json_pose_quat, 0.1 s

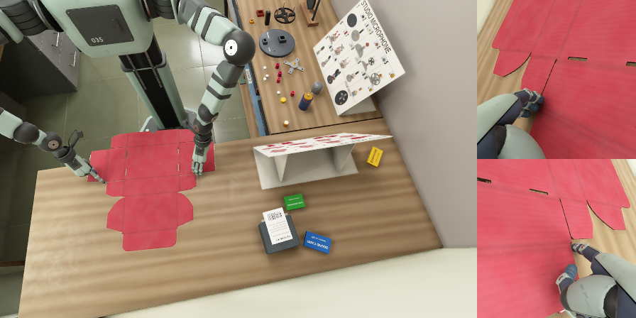R 401 -252 807, -22 -11 -97, 86 44 -25, 0, tips 22 71 74, 27 120 82, 5 30 61, -8 27 56. L 435 209 814, -20 11 -97, -86 45 23, 81, tips 12 31 89, 18 -110 89, 4 -111 91, -11 -111 88. Base. Camera 830 279 1754, -36 8 -93, 19 98 2
{"right": {"position": [0.401, -0.252, 0.807], "rotation": [0.067, -0.518, -0.846, 0.107], "gripper": 0.000, "thumb": [0.022, 0.071, 0.074], "index": [0.027, 0.120, 0.082], "middle": [0.005, 0.030, 0.061], "ring": [-0.008, 0.027, 0.056]}, "left": {"position": [0.435, 0.209, 0.814], "rotation": [0.057, 0.512, -0.851, -0.101], "gripper": 0.081, "thumb": [0.012, 0.031, 0.089], "index": [0.018, -0.110, 0.089], "middle": [0.004, -0.111, 0.091], "ring": [-0.011, -0.111, 0.088]}, "base": [0.000, 0.000, 0.000]}

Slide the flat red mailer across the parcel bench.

{"right": {"position": [0.407, -0.256, 0.813], "rotation": [0.068, -0.518, -0.845, 0.111], "thumb": [0.023, 0.071, 0.073], "index": [0.018, 0.117, 0.086], "middle": [0.004, 0.030, 0.060]}, "left": {"position": [0.438, 0.214, 0.819], "rotation": [0.063, 0.509, -0.852, -0.109], "index": [0.018, -0.109, 0.090], "middle": [0.006, -0.108, 0.093]}}
